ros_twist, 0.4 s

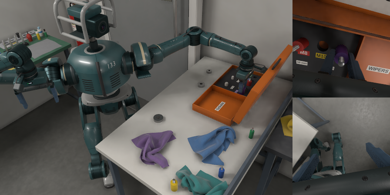R 299 -239 291, 0 0 -100, 0 -100 0, 110. L 203 706 55, 0 0 -100, 60 -80 0, 29. Base. Camera 1143 55 879, -78 11 -62, 21 97 -9

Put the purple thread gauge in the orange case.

right_twist: {linear: {x: 0.000, y: 0.000, z: 0.000}, angular: {x: 0.00, y: 0.00, z: 0.00}}
right_gripper: {position: 0.110}
left_twist: {linear: {x: 0.000, y: 0.000, z: -0.026}, angular: {x: 0.00, y: 0.00, z: 0.00}}
left_gripper: {position: 0.018}
cmd_vel: {linear: {x: 0.000, y: 0.000}, angular: {z: 0.000}}
